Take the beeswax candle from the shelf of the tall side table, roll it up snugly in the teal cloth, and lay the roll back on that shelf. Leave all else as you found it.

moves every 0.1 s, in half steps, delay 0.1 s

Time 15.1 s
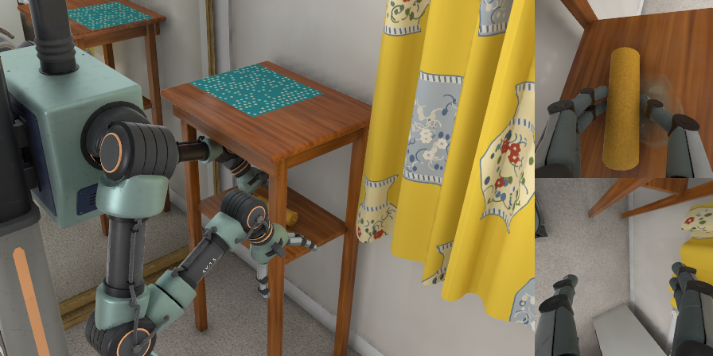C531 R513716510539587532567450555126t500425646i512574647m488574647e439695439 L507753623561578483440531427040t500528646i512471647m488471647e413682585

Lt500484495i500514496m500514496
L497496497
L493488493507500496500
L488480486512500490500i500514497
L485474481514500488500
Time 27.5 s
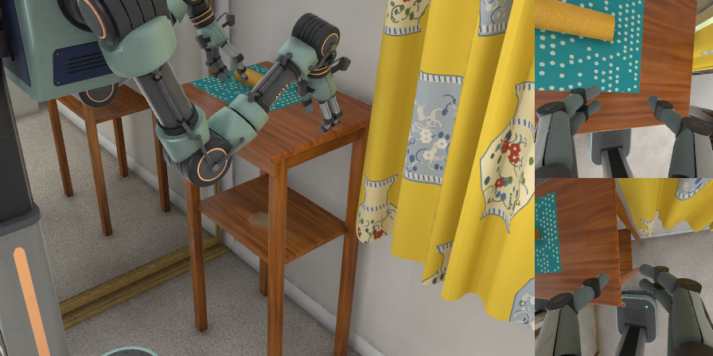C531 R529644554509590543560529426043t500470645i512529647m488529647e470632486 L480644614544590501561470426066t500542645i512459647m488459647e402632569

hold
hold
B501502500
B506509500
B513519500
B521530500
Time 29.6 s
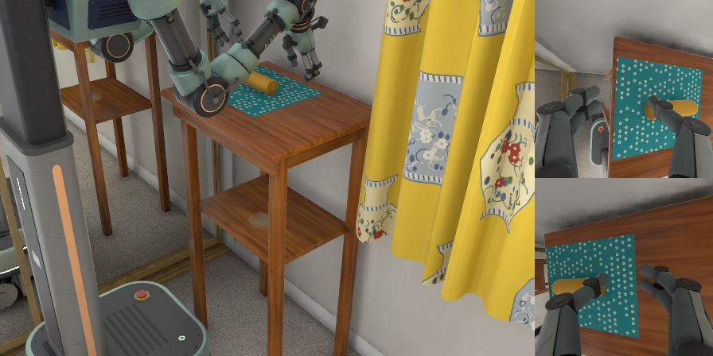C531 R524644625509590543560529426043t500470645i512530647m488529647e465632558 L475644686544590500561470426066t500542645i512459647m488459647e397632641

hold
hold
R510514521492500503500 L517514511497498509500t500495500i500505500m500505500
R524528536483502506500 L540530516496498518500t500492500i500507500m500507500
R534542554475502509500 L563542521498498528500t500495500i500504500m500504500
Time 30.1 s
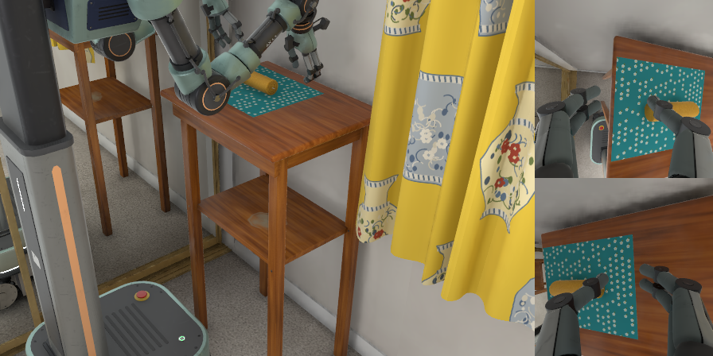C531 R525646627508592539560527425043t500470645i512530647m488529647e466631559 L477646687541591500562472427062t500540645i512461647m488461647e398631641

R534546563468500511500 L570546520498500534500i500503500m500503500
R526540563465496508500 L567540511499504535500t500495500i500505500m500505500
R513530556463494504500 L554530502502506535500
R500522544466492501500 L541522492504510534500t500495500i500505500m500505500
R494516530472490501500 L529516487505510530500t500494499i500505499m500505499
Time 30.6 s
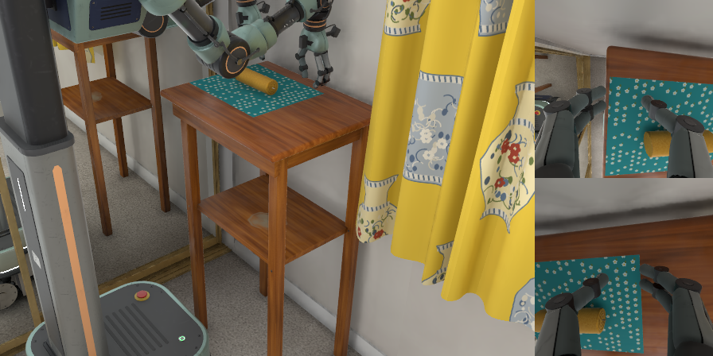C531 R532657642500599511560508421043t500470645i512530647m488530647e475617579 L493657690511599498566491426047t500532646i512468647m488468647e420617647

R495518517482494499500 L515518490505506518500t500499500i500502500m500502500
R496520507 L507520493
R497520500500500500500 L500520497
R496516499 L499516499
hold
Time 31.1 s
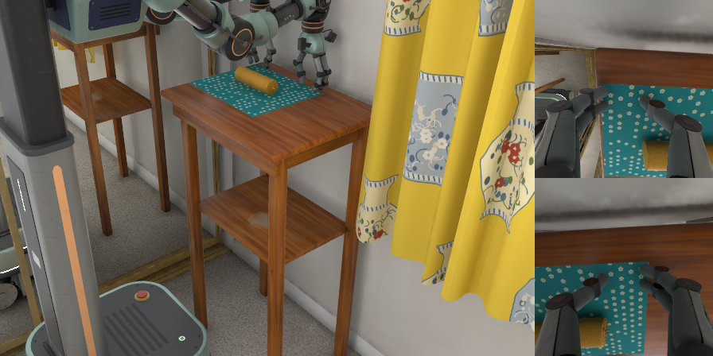C531 R531661645500600499563499422043t500470645i512530647m488530647e478609586 L496661689500600500564500423043t500530645i512471647m488471647e427609648

L497502500500500500500
hold
hold
R499500499 L497498497
R499506499 L497504497
R497512500 L497512500
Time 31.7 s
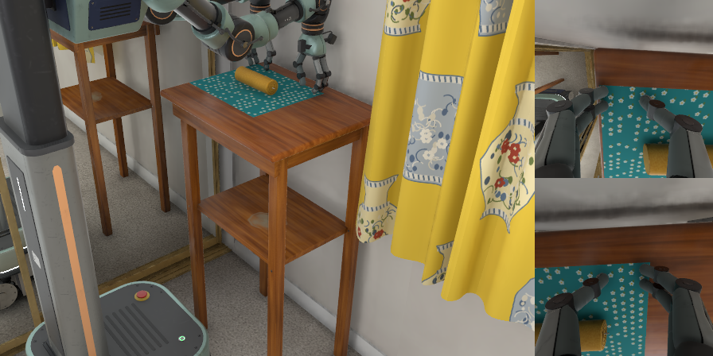C531 R531663645500600500563500423043t500470645i512530647m488530647e478609586 L496663689500600500564500423043t500531645i512471647m488470647e427609648

R497512500 L497512500
R497512500
hold
Li500499500
hold
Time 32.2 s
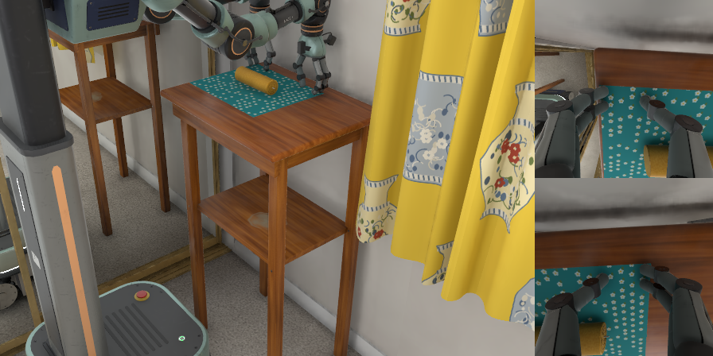C531 R531664646501600500563499423043t500470645i512530646m488530646e478608586 L496663689500600500564500423043t500531645i512471646m488471646e427609649

Lm500499500
Rt500503501i500496501m500496501 Lt500496500i500503500m500504500
R496510502t500504500i500495500 L500510497t500495500i500504500
R494508503m500495500 L501508496
R493508504t500505500i500495500m500495500 L501506493t500495500i500504500m500504500
R493506504t500505500i500495500m500495500 L501506493t500495500i500504500m500504500
R492506506t500505500m500496500 L503506491t500495500i500504500m500504500
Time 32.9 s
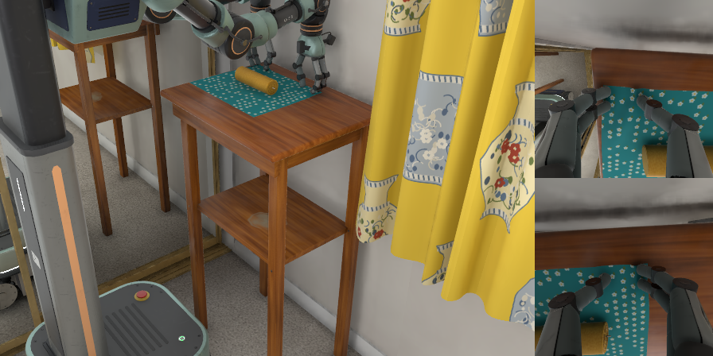C531 R531664646500600500563500423034t500474645i512525646m488526646e478608587 L497663688500600500564500423034t500526645i512475646m488475646e428609648

R493504504t500505500i500495500m500496500 L503506491t500495500i500504500m500504500
R493504504t500505500i500495500m500496500 L501506493t500496500i500504500m500504500
R493504504t500504500m500496500 L501506493t500496501
R493504504t500504500i500496500m500496500 L503504491t500496501i500503501m500503501
R493506504t500504500i500496500m500496500 L503506491t500496501i500503501m500503501
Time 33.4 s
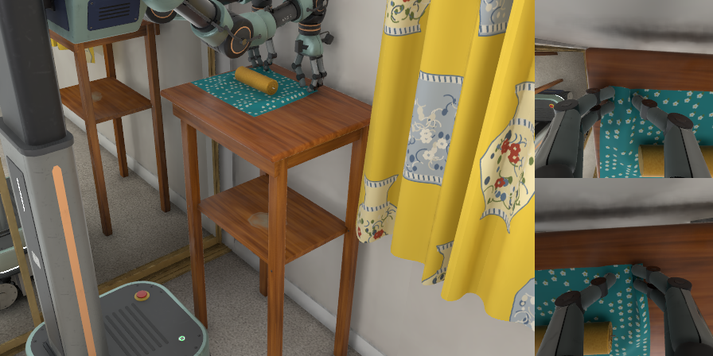C531 R530664648500600500563500422021t500481645i512518646m488520646e478608587 L498663687500600500564500423022t500519645i512480646m488480646e428608648

R493504504t500504500i500496500m500496500 L501506493t500495500i500504500m500504500
R493504504t500504501i500496501m500496501 L501506493t500495500i500505500m500505500
R493506504t500504501i500496501 L503506491t500495500i500505500m500505500
R492506506t500504500i500496500m500496500 L501506493t500495500i500504500m500504500
R492506506t500505500i500495500m500495500 L501504493t500496500i500504500m500504500
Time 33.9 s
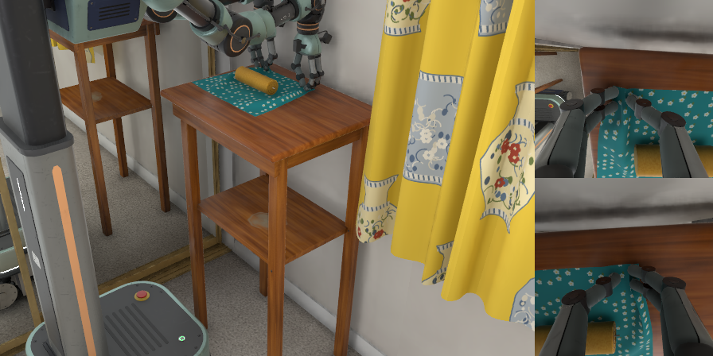C531 R528663649500600500563500422009t500488645i512513647m488515647e477607588 L499663685500600500564500423009t500511645i512486646m488486646e429608647

R493506504t500505500i500495500 L503504494t500496500i500504500m500504500
Ri500496500m500496500 L501506496t500496500i500504500m500504500
Rt500504500i500496500m500496500 Lt500496500i500504500m500504500
Rt500504500i500496500m500496500 Lt500496500i500504500m500504500
Rt500504500i500496500m500496500 Lt500496500i500504500m500504500
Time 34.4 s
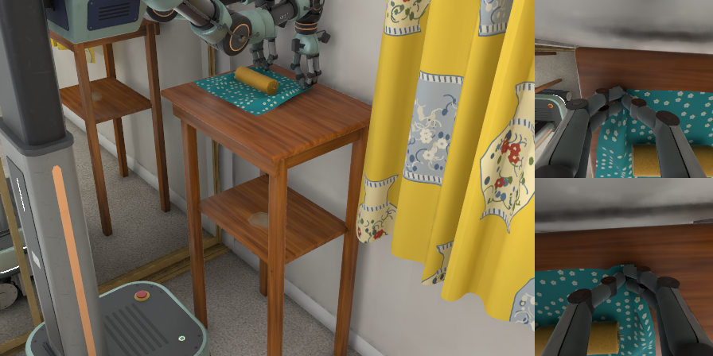C531 R528664650500600500563500423000t500494645i512506646m488509646e477607589 L500663684500600500564500423000t500506645i512491646m488491646e430607646

Rt500504500i500496500m500496500 Lt500496500i500504500m500504500
R498506496t500504500i500495500m500496500 Lt500501500i500504500m500505500
Rm500496500 Li500505500
Rm500495500 Li500506500m500501500
Rt500502499i500498499m500497500 Lt500499499i500501499m500501499
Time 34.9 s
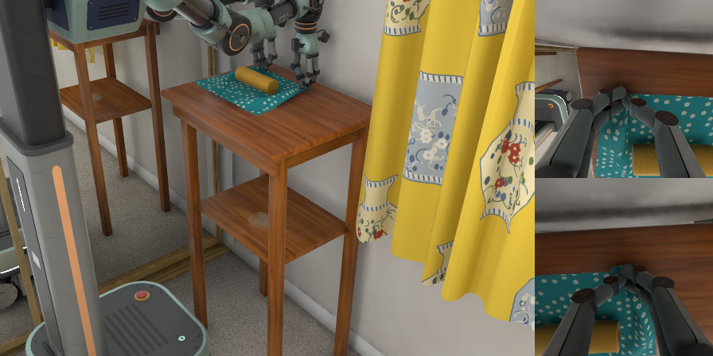C531 R527663651500600501563500423000t500495646i512503647m488505647e477607589 L499663685500600500564500423000t500506646i512495647m488494647e430607647

R500506494501498501500t500512494i500490495m500492496 L498506496499502499500t500488495i500507496m500509496
R497498492510496504500t500522488i500483491m500485492 L494498494493504490500t500479489i500514492m500516492
R494490489519494507500t500527483i500478488m500481489 L491488495488508480500t500474484i500519489m500521489
R493480487526492508500 L487480496485510475500i500516491
R491474489528490508500 L486476495487510473500i500514492
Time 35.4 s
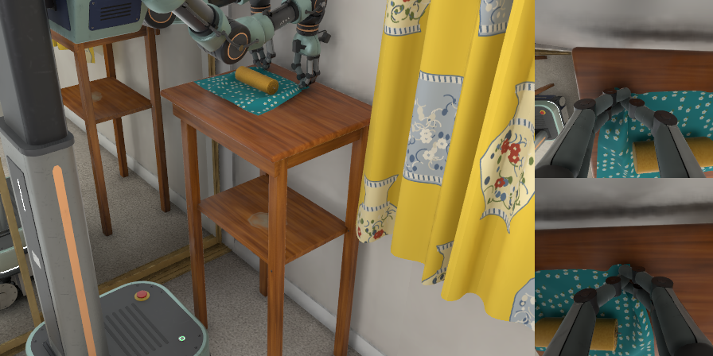C531 R527663650497599509565509425000t500500645i512501646m488502646e475611586 L499662684509599494560490421000t500503644i512501644m488494647e426611646

R491474489528490508500 L486476495487508473500
R493478490526490508500 L486480495487508476500t500478486
R496488493 L493486496491506486500
R497496497506498503500 Lm500514492
Ri500481489 Lt500482488
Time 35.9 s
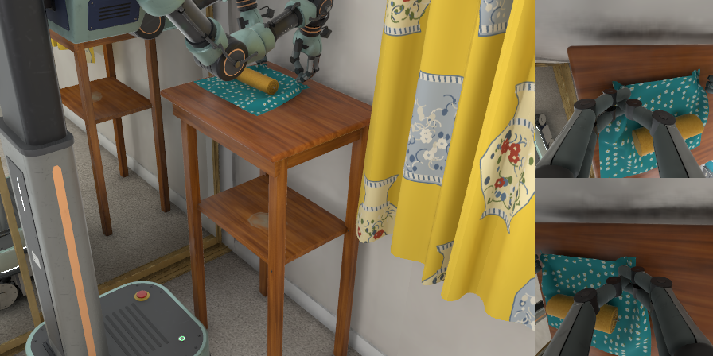C531 R525658648490596528570527433000t500500644i512500646m488502646e475618578 L497658683526595484552473419000t500499642i512501644m488500644e418618647

Rt500495501i500504501m500502501
R499498499
Ri500503500
Rm500501500 Lt500490494i500507496m500507496
Rt500502499i500499499m500498499 Lt500491495i500507497m500507497
Rt500503498i500498499 Lt500495496i500503498m500504498
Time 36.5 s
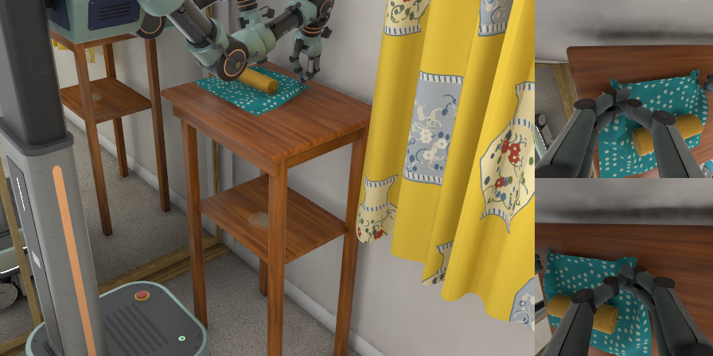C531 R525658648489595528569528433000t500496645i512503646m488503646e475618578 L497658683526595484552472419000t500499643i512500644m488500644e418618647

Rt500501499i500500499m500499499 Lt500498499i500501500m500501500
Rt500499500i500501500m500501500 Lt500503501i500497502m500498501
Rm500501500 Lt500504501i500496502m500496501
Rm500499500 Lt500504501i500496502m500496501
hold
Rm500499500 Lt500503500
hold
Lt500504500i500496501
Lt500504501m500496501
Li500495502
Rm500501500
Lt500504501i500494503
Lm500495502
Rt500499499i500501500
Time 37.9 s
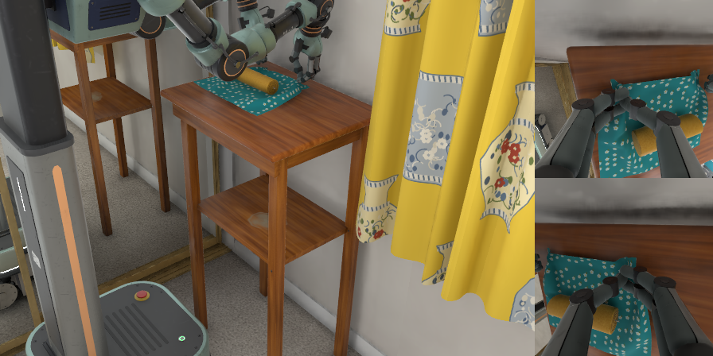C531 R525658648489595528569528433000t500496644i512503646m488504646e475618578 L497658683526595484552472419000t500503642i512499645m488497645e418618647

Lt500503501
Rm500499500 Lt500497499i500502499m500503499
R499498499496502499500t500498500i500503501m500501500 L497498500501500501500i500503498
R500500497490504496500t500490501i500511502m500509501 L497500500506498508500t500505501i500495500m500496500
R501502499483506495500t500481502i500519502m500518501 L497502503510494515500t500517503i500484501m500484501
R504502498477506492500t500480501i500520501m500520501 L499502504513492521500t500521503i500481501m500481501
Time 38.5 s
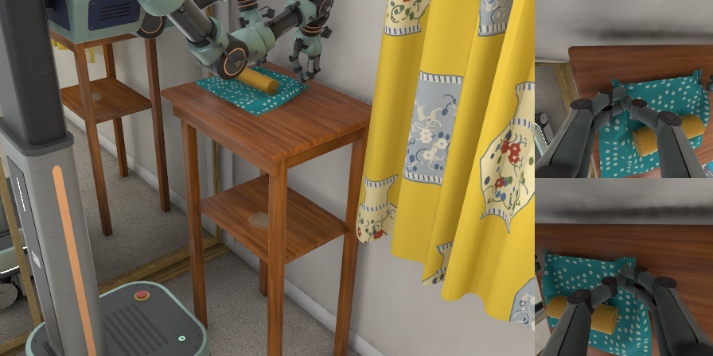C531 R526658648491596525569525432000t500493644i512505646m488505646e475617579 L497658683524596485553475419000t500505642i512494646m488494646e419618647

R504502498471508489500t500487501 L499502504515492525500
R503502500469510489500i500507500m500507500 L497502503515490528500t500507500m500493500
R501506499473508491500t500499500i500502500m500502500 L497504503515492525500
R503508497481506493500 L497508503512494517500i500499500
R501512496489504495500 L497512500507496510500
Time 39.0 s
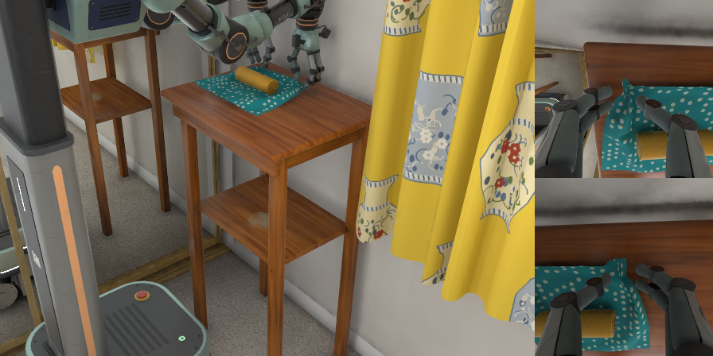C531 R527660648499600502565502424033t500474645i512524647m488524647e475610587 L496659685503600498562497421032t500525645i512476647m488476647e427611645

R500512497i500499499 L497512500i500501500
R497510500t500501500 L499510499t500499501m500501500
Rm500499500
hold
hold
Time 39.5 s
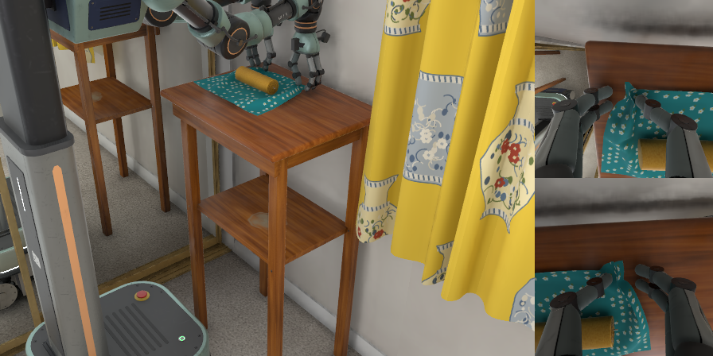C531 R528663648502600497563497423031t500475645i512523646m488524647e475609588 L496662685498600501563502422031t500525645i512476647m488477647e428610645

L497498497
R498502496 L497500497
R498506496 L497506497
R497510497 L499510499
R499508499 L497510500
R499508499 L497510500
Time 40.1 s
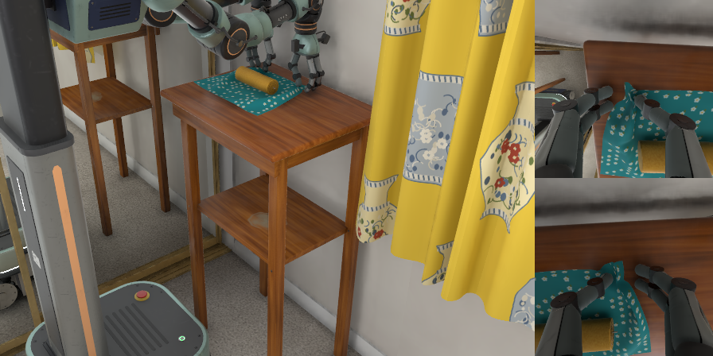C531 R528663648502600498563497423030t500476645i512523646m488523647e475609588 L496663685499600501563502422029t500524646i512477647m488477647e428610645

R500508497t500499501 Lt500501500
hold
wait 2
Rt500499501i500499500m500498500 Lt500500501i500503500m500502500
R499508499t500503501i500496500m500495500 L499508499t500496501i500506500m500506500
R497508500m500495500 L498506496
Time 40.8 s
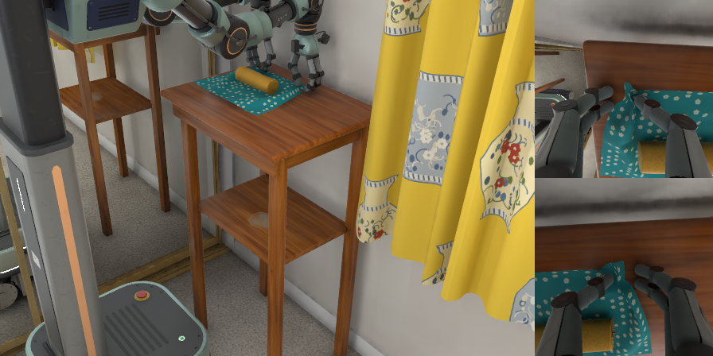C531 R528664648501600498563498423028t500477645i512523646m488522647e476609588 L496663685499600501563501422028t500524645i512478647m488478647e428610645

R496506502t500504501i500496501m500494500 L498506496t500495500i500506500m500506500
R494506500t500504500i500496500m500494499 L500506497t500495500i500506500m500506500
R494506500t500504500i500495500m500494500 L501506496t500495500i500506500m500506500
R496506502t500504500i500494500m500495500 L501506496t500495500i500506500m500506500
R496506502t500504500i500495500m500495500 L500506494t500496500i500506499m500506499
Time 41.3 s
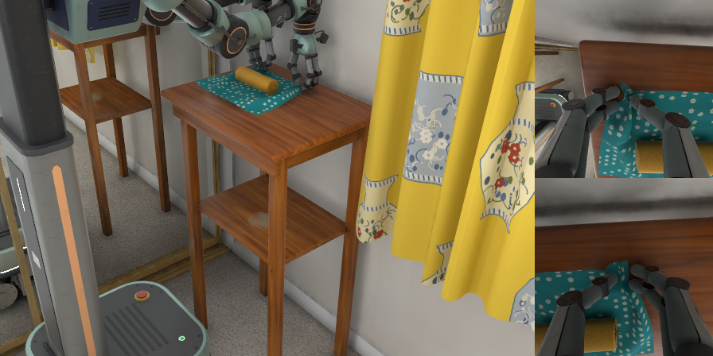C531 R527664649501600498563498423015t500483645i512517647m488514647e475608588 L497663684499600501563501422012t500517645i512487647m488487647e428610645

R494506500t500504501i500495500m500495500 L500506494t500496500i500506499m500506499
R494506500t500503501i500494500m500495500 L500504494t500496501i500506500m500506500
R494506500t500503501i500495500m500495500 L500504494t500496501i500505500
R496506502t500504500i500495500m500495500 L500506494t500496500i500505500m500505500
R496506502t500504500i500494500m500495500 L501506496t500495500i500505500m500506500
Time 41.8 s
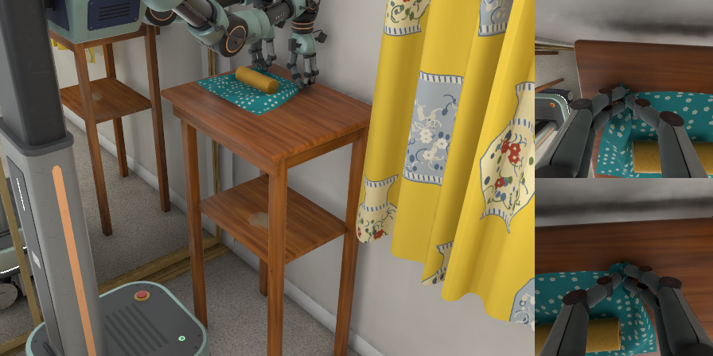C531 R526663650502600498563498423002t500489645i512509647m488507647e475608589 L498663683499600501563501422000t500510645i512495647m488495647e429609644

Rt500504501i500494500m500495500 L500506497t500496500i500505500
R494506500t500504501i500494500m500495500 L500506494t500498501m500501500
Rt500504500i500495499 Lt500492496i500506497m500508496
Rt500507497i500493497m500493497 Lt500482491i500514493m500516492
R497508500t500517491i500484492m500486493 Lt500474484i500521488m500524487
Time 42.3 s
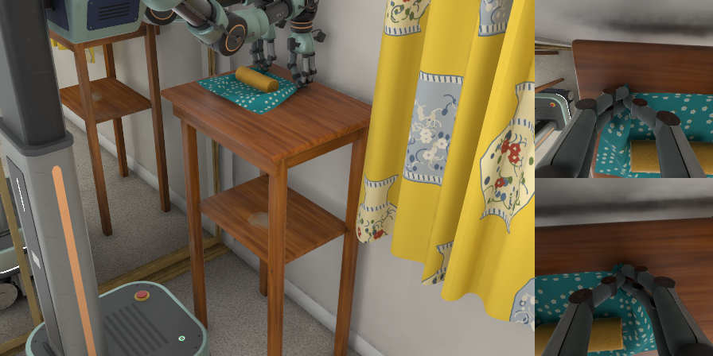C531 R525663651502600498563497423000t500493646i512505648m488502647e474607590 L499663682499600501563502423000t500508646i512499647m488496647e429609644

Rt500525484i500477487m500480488
Rt500525484i500477487
Rm500482489
Rt500520487i500480489
hold
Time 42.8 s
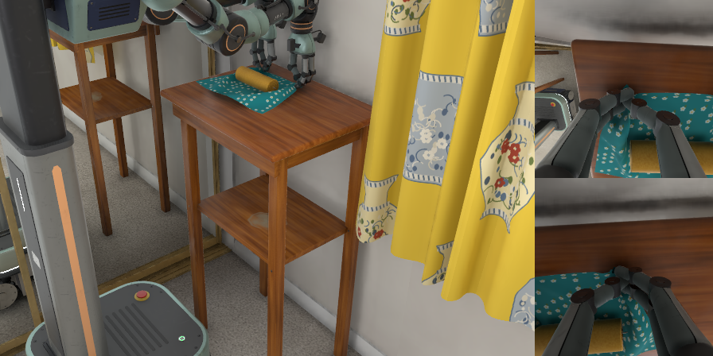C531 R525664651502600497563497423000t500500643i512496643m488498645e474607590 L499663682499600501563502423000t500507645i512505644m488496647e429609644

hold
L500506497
hold
hold
hold
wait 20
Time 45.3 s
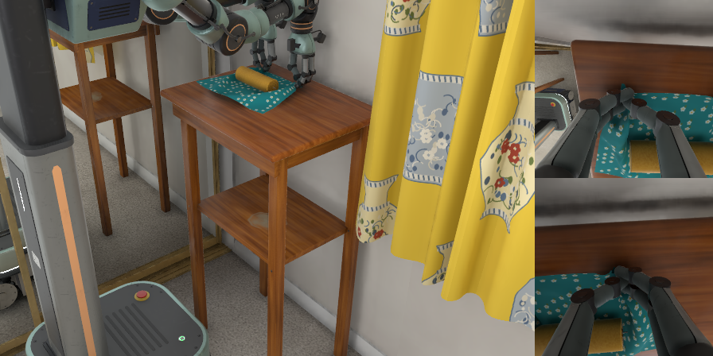C531 R525664651502600497563497423000t500500643i512496644m488498645e475607590 L499663682499600501563502423000t500506645i512505644m488496647e429608644

hold
hold
hold
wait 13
R496494496511496505500 L494496497493504490500
R493484490524492509500 L490488496487508479500
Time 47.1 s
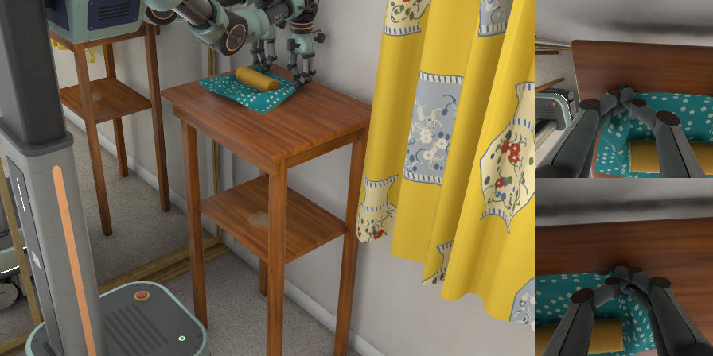C531 R525664651501600498563498423000t500500643i512496643m488498645e475607590 L499663682499600501563501422000t500506645i512505644m488496647e429608644

R494476486530492509500 L487478496485508472500
R491472486530490509500i500488493 L487474493485508472500
R493472487531490511500 L486474495484510474500
R496476490529492511500 L489476497485510475500
R497486494519494507500 L494484500491506483500
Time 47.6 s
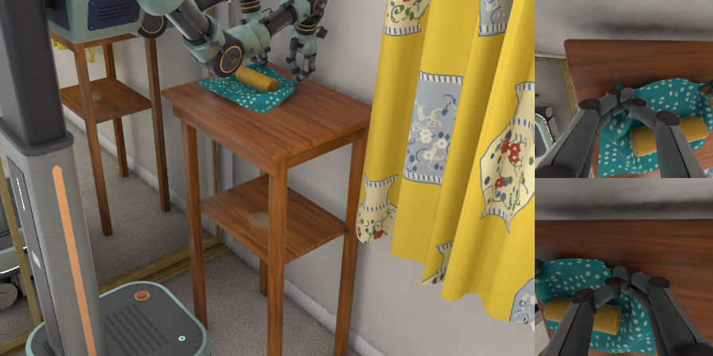C531 R523658649491597524569523431000t500500642i512494643m488498645e472617581 L497658681522597487554477419000t500506645i512505644m488495648e421617644

hold
hold
hold
hold
hold
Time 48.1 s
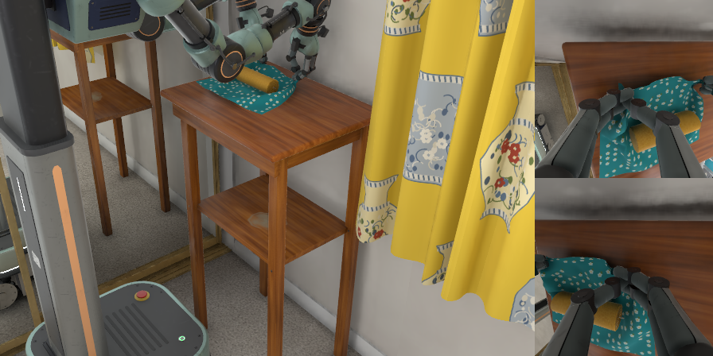C531 R523657649489595529570528434000t500500642i512494643m488498645e473619578 L497657681526595484551472419000t500506645i512505644m488496648e418619645

hold
hold
hold
hold
hold
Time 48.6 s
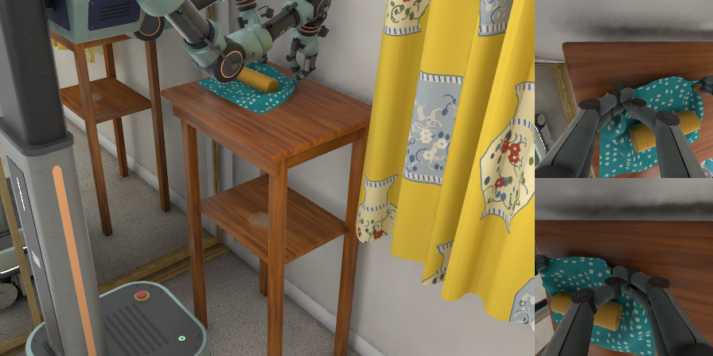C531 R523657649489595529569528434000t500500642i512494643m488498645e473619578 L497657681526595484551472419000t500506645i512505644m488495648e418619645

hold
hold
hold
hold
hold
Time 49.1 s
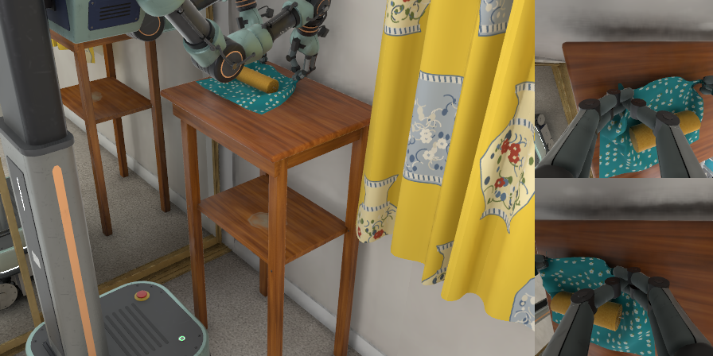C531 R523657649489595529569528434000t500500642i512494643m488498645e473619578 L497657681526595484551472419000t500505645i512505644m488495648e418619645

hold
hold
hold
hold
hold
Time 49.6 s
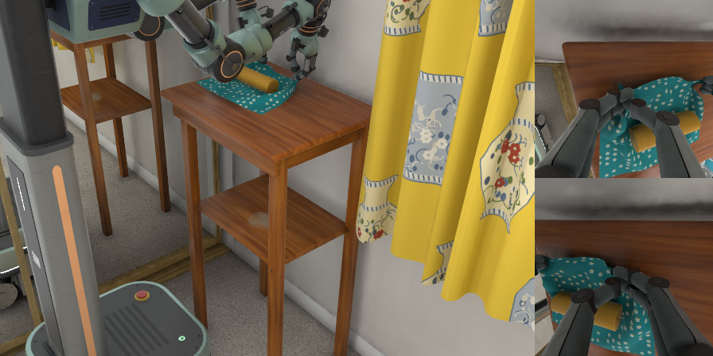C531 R523657649489595529569528434000t500500642i512494643m488498645e473619578 L497657681526595484551472419000t500505645i512505644m488495648e418619645

hold
hold
hold
hold
hold
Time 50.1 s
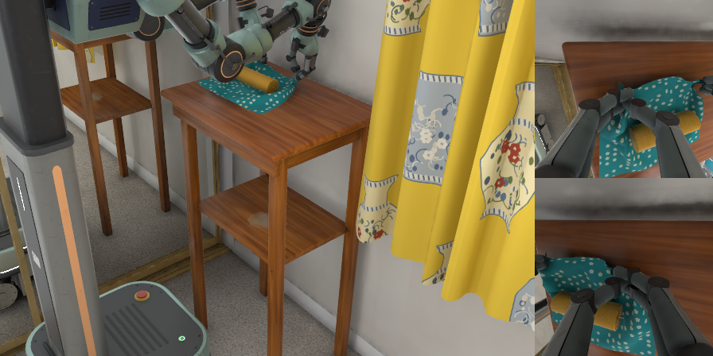C531 R523657649489595529569528434000t500500642i512494643m488498645e473619578 L497657681526595484551472419000t500505645i512505644m488495648e418619645

hold
hold
hold
hold
hold
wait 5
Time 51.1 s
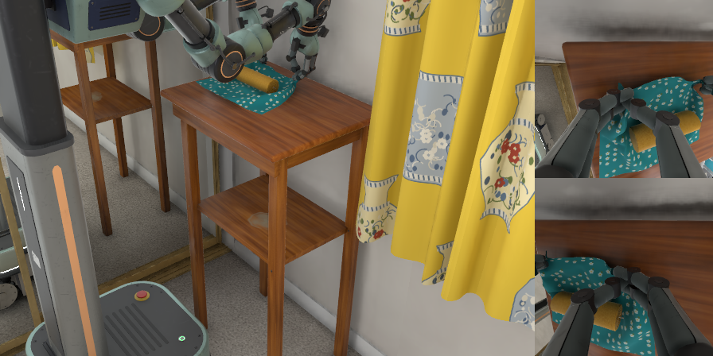C531 R523657649489595529569528434000t500500642i512494643m488498645e473619578 L497657681526595484551472419000t500505644i512505644m488495648e418619645

hold
hold
hold
hold
hold
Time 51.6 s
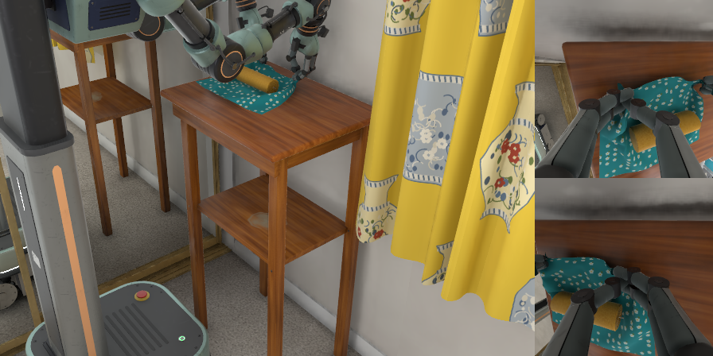C531 R523657649489595529569528434000t500500642i512494643m488498645e473619578 L497657681526595484551472419000t500505644i512505644m488495648e418619645

hold
hold
hold
hold
hold
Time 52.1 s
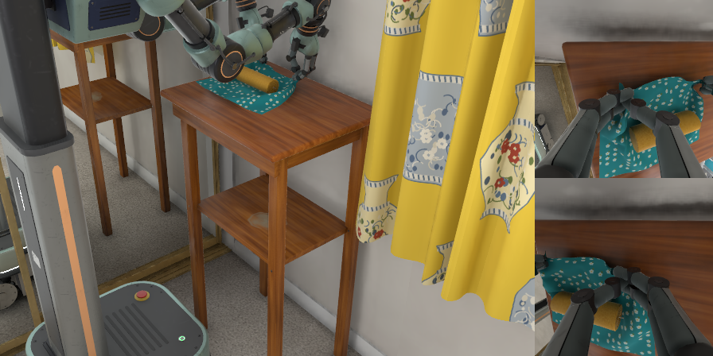C531 R523657649489595529569528434000t500500642i512494643m488498645e473619578 L497657681526595484551472419000t500505644i512505644m488495648e418619645

hold
hold
hold
hold
hold
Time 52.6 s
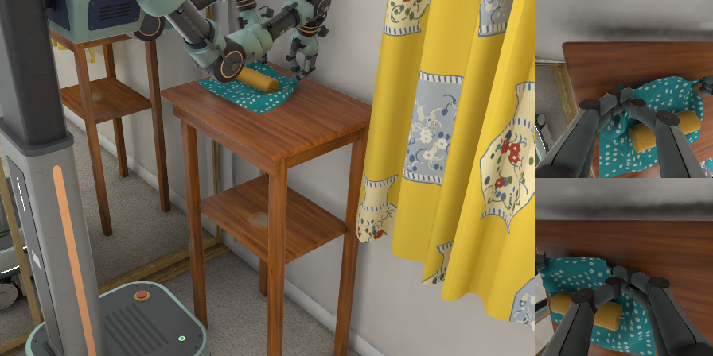C531 R523657649489595529569528434000t500500642i512494643m488498645e473619578 L497657681526595484551472419000t500505644i512505644m488495648e418619645

hold
hold
hold
hold
hold
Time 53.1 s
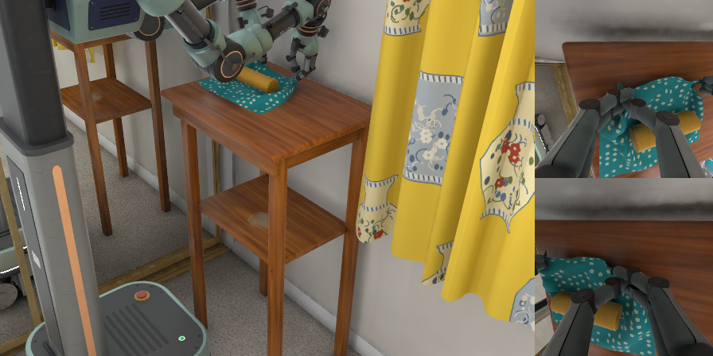C531 R523657649489595529569528434000t500500642i512494643m488498645e473619578 L497657681526595484551472419000t500505644i512505644m488495648e418619645

hold
hold
hold
hold
hold
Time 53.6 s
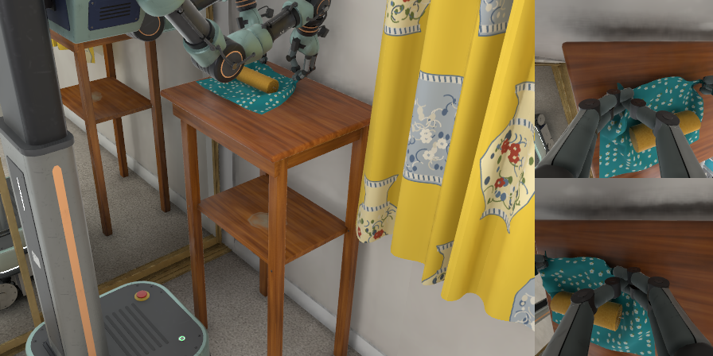C531 R523657649489595529569528434000t500500642i512494643m488498645e473619578 L497657681526595484551472419000t500505644i512505644m488495648e418619645

hold
hold
hold
hold
hold
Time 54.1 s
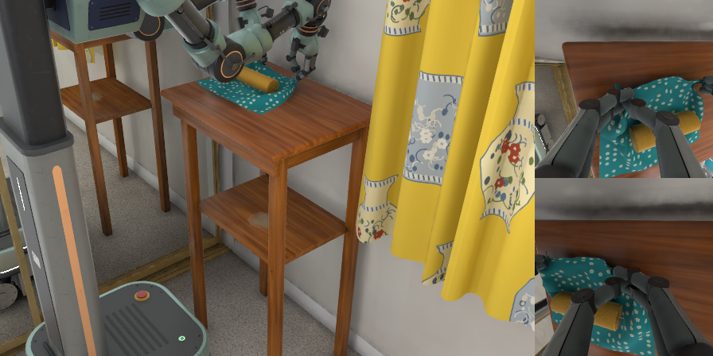C531 R523657649489595529569528434000t500500642i512494643m488498645e473619578 L497657681526595484551472419000t500505644i512505644m488495648e418619645

hold
hold
hold
hold
hold
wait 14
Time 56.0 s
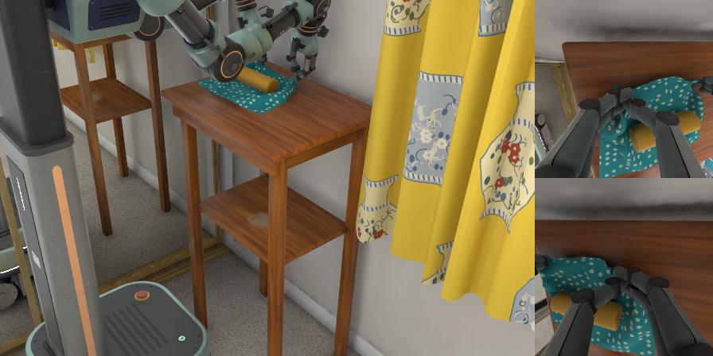C531 R523657649489595529569528434000t500500642i512494643m488498645e473619578 L497657681526595484551472419000t500505644i512505644m488496648e418619645

hold
hold
hold
hold
hold
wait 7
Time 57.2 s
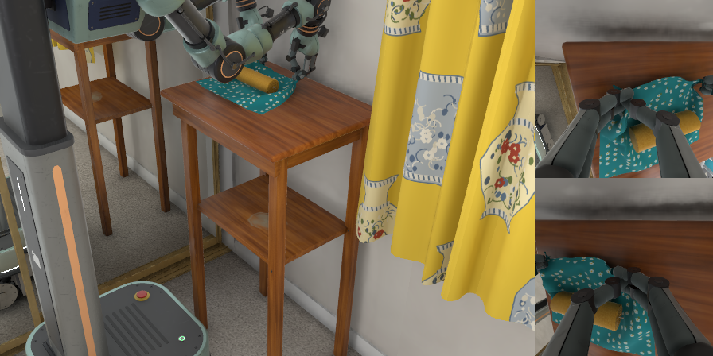C531 R523657649489595529569528434000t500500642i512494643m488498645e473619578 L497657681526595484551472419000t500505644i512505644m488496648e418619645

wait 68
R499492499t500517489i500490494m500484491
R497486500499502501500t500506495i500501498m500495496
R496486504493504502500t500487501i500519503m500515501
R494492506486508503500t500479503i500526504m500525502
R496500507482512505500t500477504i500524504m500523502
R496508507482512505500t500476505m500518501
